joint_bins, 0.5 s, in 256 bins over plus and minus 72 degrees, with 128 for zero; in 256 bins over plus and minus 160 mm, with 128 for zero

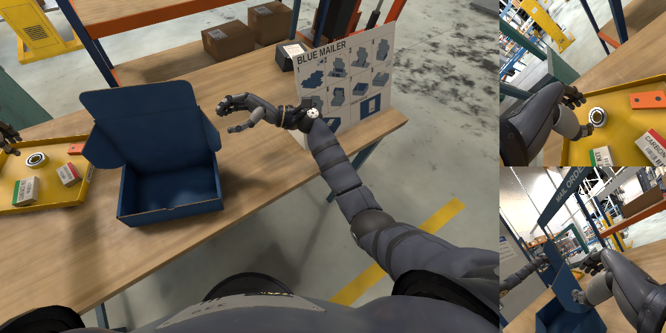R joints 27 13 -20 81 107 -61 -11, 537 19 1016, -38 91 -19, 83 42 36, 45, tips 15 17 124, 21 77 125, 4 77 125, -12 77 121, -27 80 109. L joints 36 53 -6 56 43 -63 4, 583 652 919, 0 -1 -100, -89 -45 1, 45, tips 15 -17 124, 21 -77 126, 4 -77 125, -13 -77 122, -27 -80 110. Torso joints 730. Base. Head -5 57. Camera 120 -6 1428, 54 -5 -84, -9 -100 0

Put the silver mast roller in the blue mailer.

128 128 128 128 128 128 128 119 128 128 128 128 128 128 128 128 128 128 128 128 128 128 128 138 125 125 116 123 130 127 120 128 128 128 128 128 128 128 128 128 128 128 128 128 128 128 128 128 128 128 128 128
